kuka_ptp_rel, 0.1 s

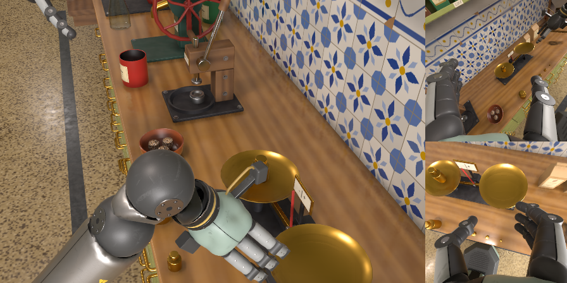R joints 24 -8 -3 119 5 -107 74, 617 -152 273, 57 17 -80, 28 -96 0, 69, tips 0 -44 145, 23 43 147, 0 43 147, -23 43 147. L joints -7 63 63 143 -74 12 169, 447 313 489, 80 -50 -34, -60 -68 -41, 126, tips 0 76 145, 23 -74 147, 0 -74 147, -23 -74 147. Torso joints 859. Camera 433 -572 810, 22 76 -61, 96 -28 0

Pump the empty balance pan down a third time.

END
